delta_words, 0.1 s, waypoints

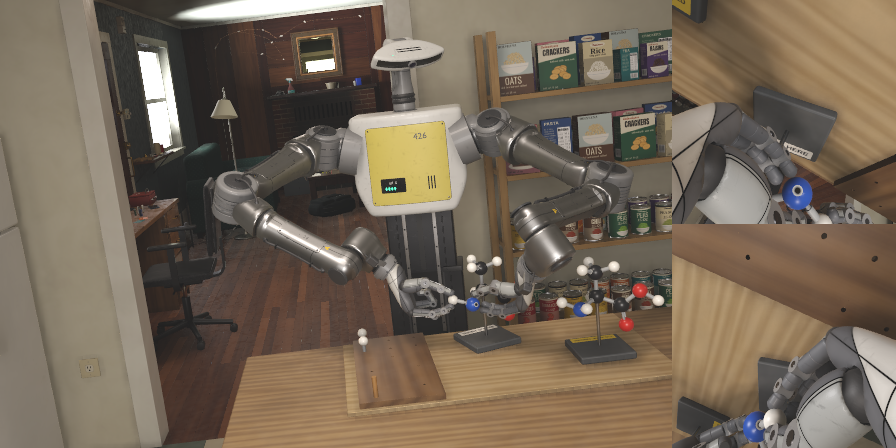R 191 521 1641, 97 11 -23, -10 99 2, 11, tips 16 35 134, 25 63 135, 5 61 135, -11 47 60. L 262 521 1608, -81 19 55, -47 -79 -41, 32, tips 15 -27 134, 25 -74 136, 7 -77 136, -11 -44 72. Base. Camera 648, -2 19 98, 99 12 0

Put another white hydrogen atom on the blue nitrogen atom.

R up 6 near 4 tipaway 3 ccw 6 tipleft 5 close 11t502529488i497484493m500485492r500500500 L left 1 tipaway 0 close 1t500499500i500500500m500502499r500500499 B500500500
